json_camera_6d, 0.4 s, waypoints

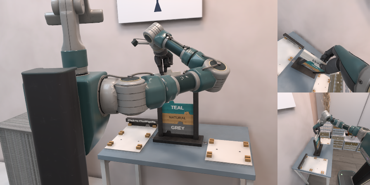R 117 -91 1200, 16 96 21, 34 -26 91, 3, tips 15 36 124, 24 54 125, 6 53 126, -10 42 56, -22 41 51. Base. Camera 1371, -6 -97 -24
{"arm": {"position": [0.117, -0.091, 1.200], "rotation": [-0.928, 0.073, 0.365, 0.336, -0.256, 0.906], "gripper": 0.003, "thumb": [0.015, 0.036, 0.124], "index": [0.024, 0.054, 0.125], "middle": [0.006, 0.053, 0.126], "ring": [-0.010, 0.042, 0.056], "little": [-0.022, 0.041, 0.051]}, "base": [0.000, 0.000, 0.000]}

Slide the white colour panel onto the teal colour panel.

{"arm": {"position": [0.181, -0.097, 1.214], "rotation": [-0.928, 0.073, 0.366, 0.336, -0.260, 0.905], "gripper": 0.001, "thumb": [0.017, 0.055, 0.116], "index": [0.022, 0.044, 0.121], "middle": [0.005, 0.043, 0.120], "ring": [-0.011, 0.043, 0.056], "little": [-0.021, 0.041, 0.051]}, "base": [0.000, 0.000, -0.001]}
